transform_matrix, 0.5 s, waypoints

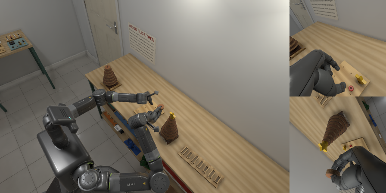R 554 -137 384, 97 26 0, 0 0 -100, 8, tips 15 33 124, 24 56 125, 7 58 125, -11 43 56, -22 41 51. L 675 65 183, 35 -20 -92, -48 -88 0, 19, tips 15 -23 124, 15 -71 125, 6 -43 74, -10 -40 66, -22 -39 59. Base. Camera 72 -585 1253, 42 51 -75, 77 -64 0
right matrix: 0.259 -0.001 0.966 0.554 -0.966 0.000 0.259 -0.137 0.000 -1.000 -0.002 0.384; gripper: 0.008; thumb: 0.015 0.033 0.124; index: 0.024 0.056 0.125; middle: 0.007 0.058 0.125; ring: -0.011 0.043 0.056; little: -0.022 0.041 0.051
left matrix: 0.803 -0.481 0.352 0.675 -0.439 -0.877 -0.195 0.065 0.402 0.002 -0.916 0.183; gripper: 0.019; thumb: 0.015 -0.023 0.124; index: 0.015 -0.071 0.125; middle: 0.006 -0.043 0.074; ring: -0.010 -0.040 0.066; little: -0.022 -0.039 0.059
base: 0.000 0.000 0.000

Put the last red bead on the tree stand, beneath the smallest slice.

right matrix: 0.260 -0.001 0.966 0.554 -0.966 0.000 0.260 -0.138 -0.001 -1.000 -0.001 0.384; gripper: 0.000; thumb: 0.019 0.048 0.119; index: 0.022 0.045 0.121; middle: 0.006 0.053 0.123; ring: -0.011 0.043 0.055; little: -0.022 0.041 0.050
left matrix: 0.857 -0.347 0.380 0.690 -0.318 -0.938 -0.140 0.048 0.405 -0.001 -0.914 0.070; gripper: 0.020; little: -0.021 -0.039 0.059
